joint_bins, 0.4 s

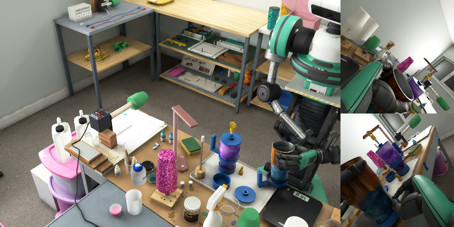R joints 13 3 -68 77 108 89 6, 430 15 50, 96 21 -20, 21 -98 0, 0, tips 16 41 120, 16 61 124, 6 43 72, -10 40 63, -21 40 57. L joints 52 53 -94 104 85 34 55, 461 20 171, 15 -99 -5, -98 -15 -10, 74, tips 19 -2 124, 21 -90 125, 3 -90 125, -13 -91 121, -29 -92 108. Torso joints 286. Base. Camera 1502 286 1051, -63 -51 -58, -63 78 0

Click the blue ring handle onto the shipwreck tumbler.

128 128 128 128 128 128 128 13 128 128 128 128 128 128 128 128 128 128 128 128 128 128 128 128 128 128 128 128 128 128 157 127 128 128 128 128 128 128 128 128 128 128 128 129 128 128 128 128 128 128
